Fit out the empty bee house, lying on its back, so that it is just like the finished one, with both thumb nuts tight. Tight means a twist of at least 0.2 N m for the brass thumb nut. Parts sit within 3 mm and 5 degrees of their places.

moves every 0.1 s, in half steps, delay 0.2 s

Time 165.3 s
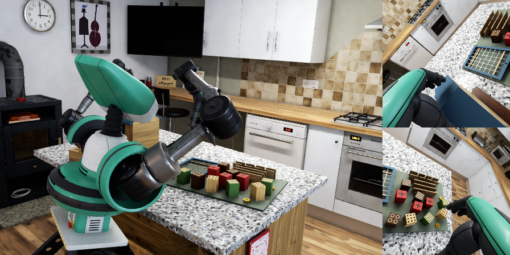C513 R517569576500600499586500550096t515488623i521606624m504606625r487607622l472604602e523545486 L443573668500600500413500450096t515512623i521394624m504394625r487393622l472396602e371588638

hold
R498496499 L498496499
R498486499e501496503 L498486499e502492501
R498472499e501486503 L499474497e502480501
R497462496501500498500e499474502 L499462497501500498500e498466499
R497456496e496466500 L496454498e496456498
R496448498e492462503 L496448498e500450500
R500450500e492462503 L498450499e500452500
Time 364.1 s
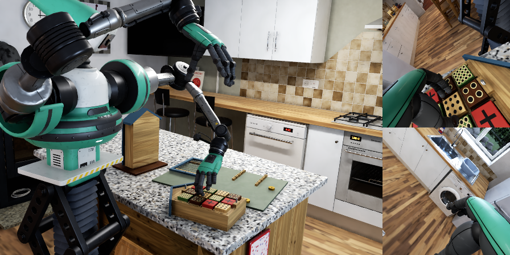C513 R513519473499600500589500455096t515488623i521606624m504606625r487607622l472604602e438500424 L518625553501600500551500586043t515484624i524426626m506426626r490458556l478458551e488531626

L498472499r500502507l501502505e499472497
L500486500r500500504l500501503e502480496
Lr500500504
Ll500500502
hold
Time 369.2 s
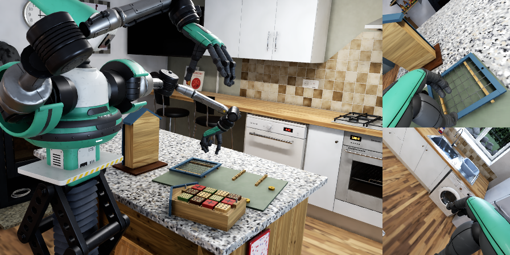C513 R513519473499600500589500455096t515488623i521606624m504606625r487607622l472604602e438500424 L530619653500600501587501450036t515478624i524428626m506428625r490460566l479461560e475539635

L500554500
L498556499
L498544499
L500524500
hold
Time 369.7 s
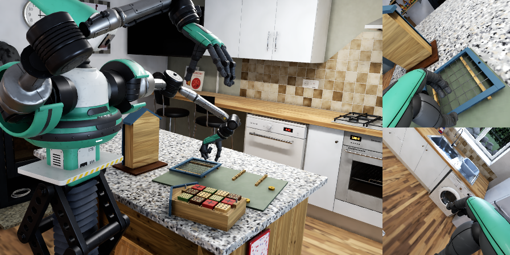C513 R513519473499600500589500455096t515488623i521606624m504606625r487607622l472604602e438500424 L530630652499600502587502450036t515478624i524428626m506428625r490460566l479461560e480540632

hold
hold
L500514500498500499500t500495500i500506500m500504501
L502530501496500498500
L502534501t500495500i500506500m500505500
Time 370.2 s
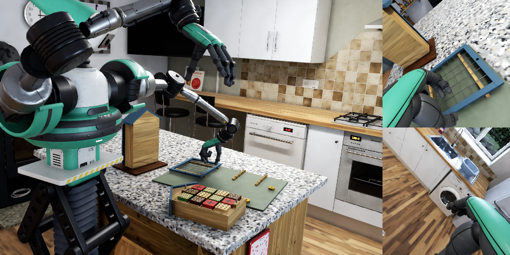C513 R513519473499600500589500455096t515488623i521606624m504606625r487607622l472604602e438500424 L530632652500600502587501450036t515478624i524428626m506428625r490460566l479461560e481541631

L502530501t500496500i500506500m500506500
L500524500t499496500i500506500m500506500
L498516499t499496500i500506500m500505500
L498510499t500496500i500506500m500506500
L500506500t500495500i500506500m500506500
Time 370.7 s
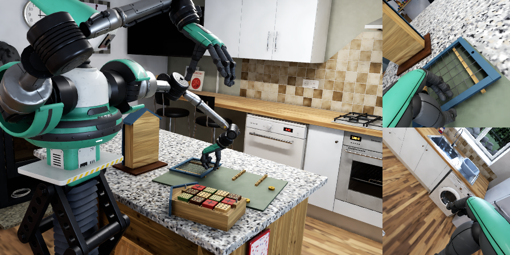C513 R513519473499600500589500455096t515488623i521606624m504606625r487607622l472604602e438500424 L530640652500600501587500450018t515471624i524438626m506437626r490460566l479461560e485543628

Lt500495500i500507500m500506500
L500502500499500502500t500500499i500502500m500506500
L501498498502500505500t500495498i499504498m500502498
L501496498505500509500t501487496i498506497m500504497r500500497l500500498
L503492499508500511500t502479494i498509497m500506496l501500497
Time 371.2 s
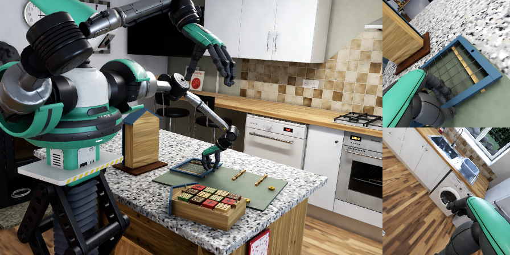C513 R513519473499600500589500455096t515488623i521606624m504606625r487607622l472604602e438500424 L530642652499600500587501450010t515469625i524444626m506444626r490460566l479461560e487543627

L503488499507500512500t503480493i498510496m500508496r500500497
L501484498507500512500r500500497l501499497
L501478498506500510500t502482494i497512496m499509496r500500497
L502460496504506506500i497511496r500500497l500500498
L503442490501514503500m499510495r500500497l500500498
